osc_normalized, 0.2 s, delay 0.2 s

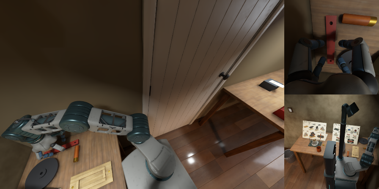R 404 538 58, 4 3 -100, -72 70 -1, 65, tips 0 -42 158, 42 0 157, 0 42 157, -42 0 157. Base. Camera 13 129 716, 63 -30 -72, -42 -91 0

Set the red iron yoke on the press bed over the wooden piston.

[0.012, -0.013, -0.007, -0.027, 0.000, -0.011, 0.18, 0.000, 0.000, 0.000, 0.000, 0.000, 0.000, 0.000, 0.000, 0.000, 0.000, 0.000, 0.000, 0.000, 0.000, 0.000]
